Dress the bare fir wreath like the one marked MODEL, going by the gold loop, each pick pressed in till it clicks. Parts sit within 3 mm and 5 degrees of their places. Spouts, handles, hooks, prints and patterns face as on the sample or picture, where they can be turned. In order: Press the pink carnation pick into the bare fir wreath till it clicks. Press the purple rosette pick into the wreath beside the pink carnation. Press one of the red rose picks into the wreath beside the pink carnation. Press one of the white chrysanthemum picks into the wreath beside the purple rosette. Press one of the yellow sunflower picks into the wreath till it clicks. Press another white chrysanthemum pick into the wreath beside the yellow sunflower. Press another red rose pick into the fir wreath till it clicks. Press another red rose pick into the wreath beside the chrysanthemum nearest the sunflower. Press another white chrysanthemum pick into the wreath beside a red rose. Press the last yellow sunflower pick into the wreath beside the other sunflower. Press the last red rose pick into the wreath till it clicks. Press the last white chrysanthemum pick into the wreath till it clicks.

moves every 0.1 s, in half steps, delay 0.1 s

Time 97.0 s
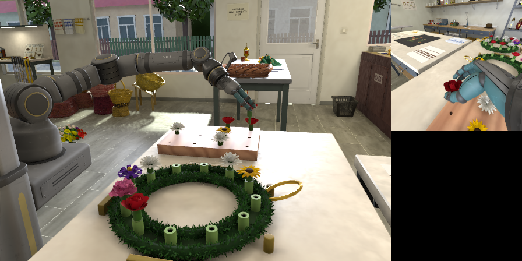C518 R539550464570572499498500400037t513513604i518563605m503563605e427526498

R472470366500516500500
R472486362498516499500e510482481
R470494361498516499500e514488478
R471498359498518499500
R471500359500518500500
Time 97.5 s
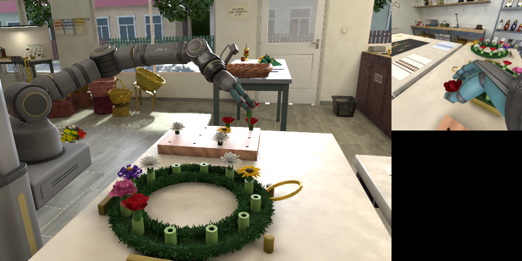C518 R533545436569572491487500401037t513514604i518563605m503563605e428520494

R471500359500518500500
R471500359500518500500
R470498361500518500500
R470498361500518500500
R470498361500518500500
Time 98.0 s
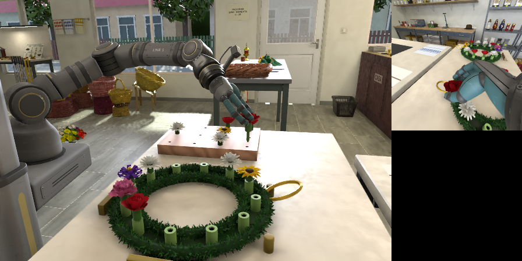C518 R527545407567572482474500403037t513514604i518563605m503563605e434517485

R470500361498516499500
R470500361498516499500
R473502365498514499500
R473504373500512500500
R476510392500510500500
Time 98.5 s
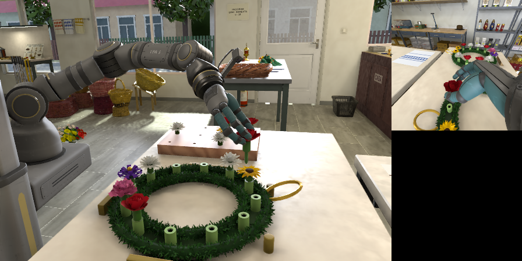C518 R521545377565572474463500407037t513514604i518563605m503563605e440517469

R481516416500508500500
R488514447
hold
hold
hold
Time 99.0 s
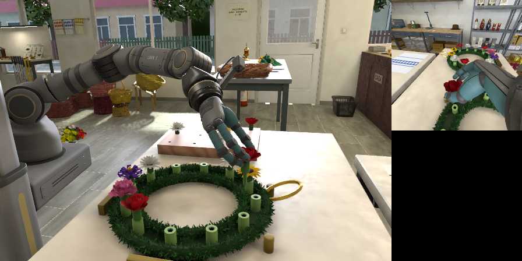C518 R518548363564572472459500409037t513514604i518563605m503563605e443518458

hold
hold
hold
R500498504
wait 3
R497518501t499507499e506516507
R496542500e507522509
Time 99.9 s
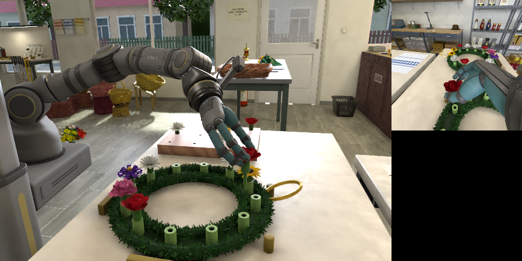C518 R518548363564572472459500409037t513514604i518563605m503563605e443518458

R497564501
R499572502
R499566502
R498554504
R498534504
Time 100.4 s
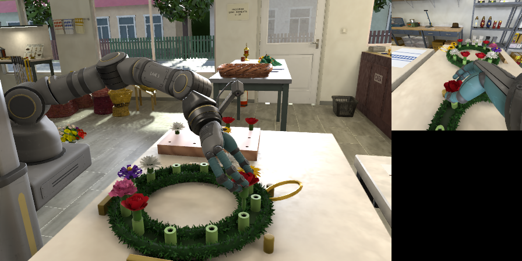C518 R518560363564572472459500409037t512514604i518562605m503563605e444524460

hold
R499504502
hold
hold
hold
R499514502t501513498i500493498m501495499
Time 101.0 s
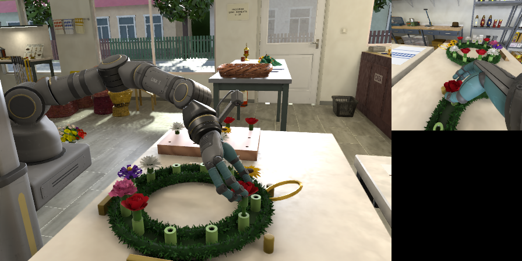C518 R518564363564572472459500409036t512514604i518562605m503563605e445525460

R499528502t502521495i499488497m501493498
R499536502t502522495i499487497m501492498
R499534502t502524494i499486497m500490498
R499526502
R498520504t502525493i500484496
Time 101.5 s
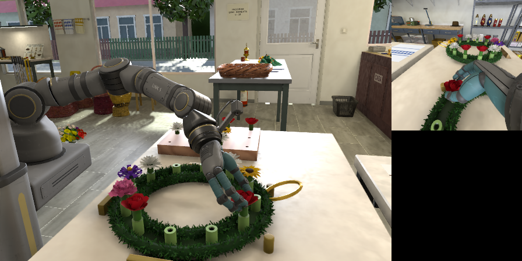C518 R518569363564571471459500409035t513515604i518562605m504563605e445528460

R498518504t501528492i499482495m500488497
R500514504t500531490i499480494m500487497
R500502504t500533489i498479494
R500488504t501534488m500486496
R500486504t501534489
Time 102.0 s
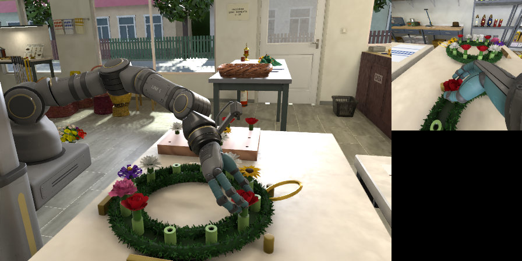C518 R518569363564571471460499408037t515514605i519563605m504564605e445528460

hold
hold
hold
hold
hold
R499500502t502519496i499488497m500492498
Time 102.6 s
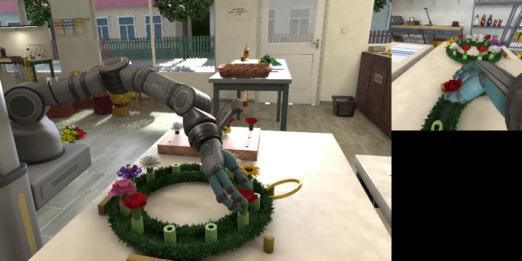C518 R518568363563572472459500409039t513513605i518563605m503565606e445527460

Rt500501500i500499500m500499500
Rt500499500i500501500m500501500
R498492504t500499500i500501500m500501500
R498478504t500499500i500502500m500502500
R500458504t500498500i500502500m500502500
R502434516500496500500t500493499i500508499m501508499
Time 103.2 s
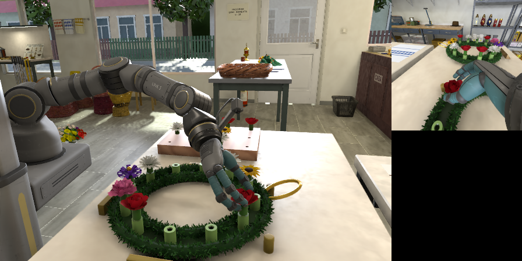C518 R518567363564572472459500409044t513510605i518566606m503567606e445527460

R507420535500492500500t500491499i500510499m501513499
R512426568500488500500t500494500i500507500m501508500
R519444599500486500500m500502500
R524466623500484500500
R526480633500482500500t500501500
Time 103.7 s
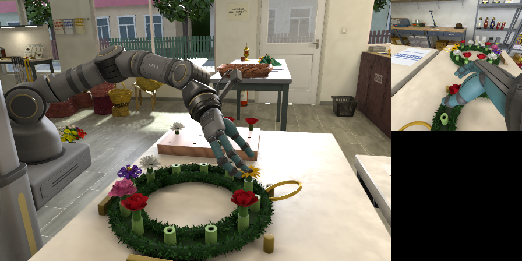C518 R520554372565572475465500406062t513502604i518575605m504578605e442519465

R527490635500480500500m500499500
R527496635500478500500
R529498636499478502500
R529498636499478502500
R527500635501478503500e467504558
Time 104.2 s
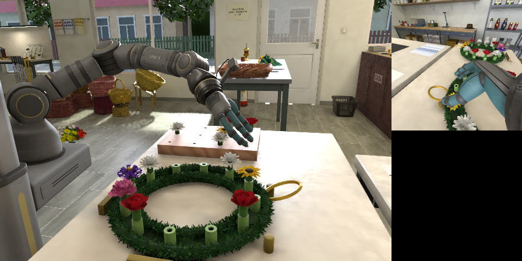C518 R526551400568572485478500402060t513503605i518575605m504576605e435516481

R527500635502476501500
R527500635502476501500
R529498636500476500500
R529498636500476500500
R529498636500476500500
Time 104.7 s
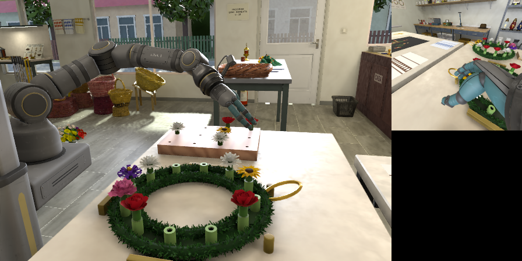C518 R532551428569572496495500400060t513503605i518575605m504576605e429517492

R527500635499476502500
R529500636499478502500
R529500636500478500500
R530502634500478500500
R528506634500478500500
